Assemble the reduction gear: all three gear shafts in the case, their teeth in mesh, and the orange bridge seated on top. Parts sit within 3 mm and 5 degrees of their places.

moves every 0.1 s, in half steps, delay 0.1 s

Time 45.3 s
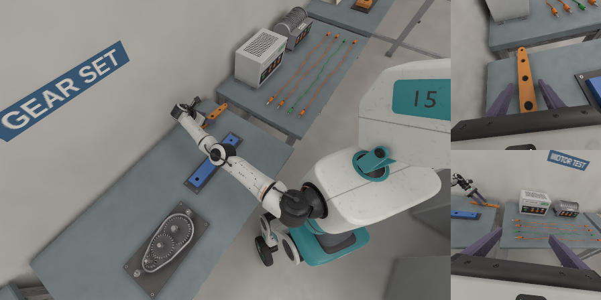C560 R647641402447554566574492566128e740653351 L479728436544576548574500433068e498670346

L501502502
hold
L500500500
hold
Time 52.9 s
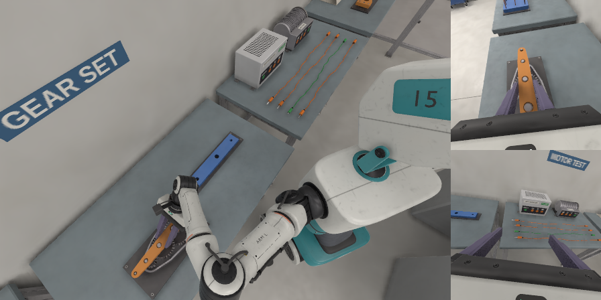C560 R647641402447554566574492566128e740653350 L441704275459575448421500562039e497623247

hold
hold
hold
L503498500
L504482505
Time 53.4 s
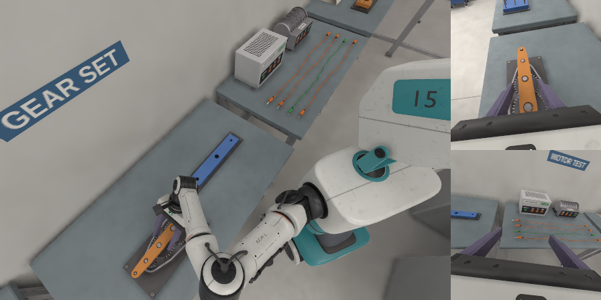C560 R647641402447554566574492566128e740653351 L441704275460576448421500562065e497623247

L508462509
L521442514
L536430520
L556434522
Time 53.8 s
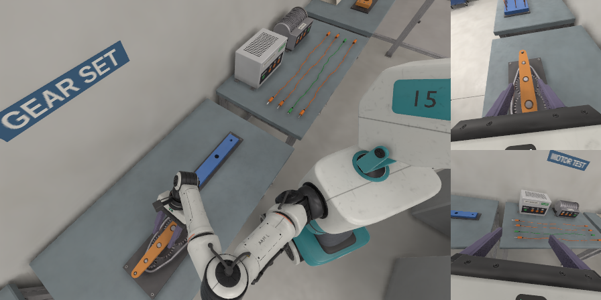C560 R647641402447554566574492566128e740653351 L443697277459576449421500562065e499621246

L572446519
L579454519e526468500
L582462519e529458507
L568472515e522470508
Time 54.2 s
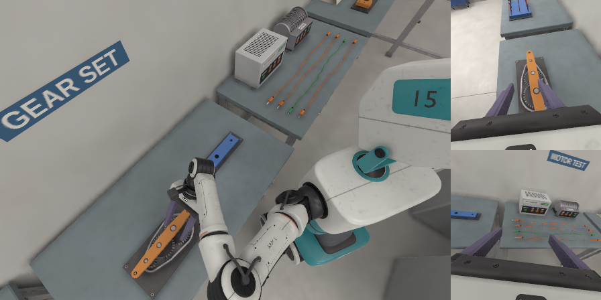C560 R647641402447554566574492566128e740653351 L458684281459576449422499562065e504616245

L546482509
L522492505
hold
hold
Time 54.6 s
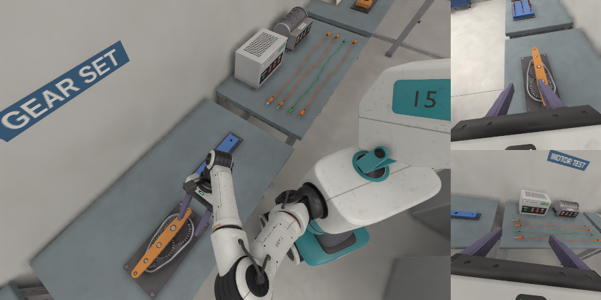C560 R647641402447554566574492566128e740654351 L468679283459575449422500562065e507612246

L500500500
hold
hold
hold
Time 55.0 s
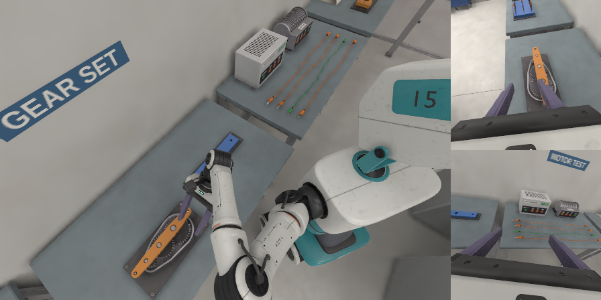C560 R647641402447554566574492566128e740654351 L468679283460576448421500562065e507612246

hold
hold
hold
hold
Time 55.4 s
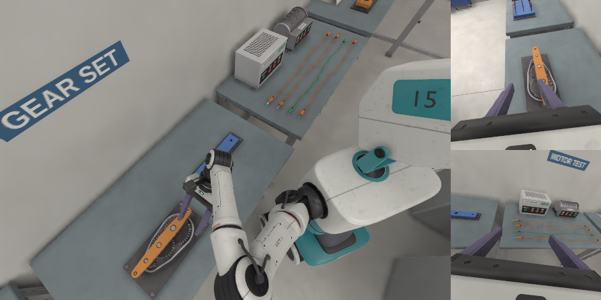C560 R647641402447554566574492566128e740654351 L468679283460576449421500562065e507612246

done
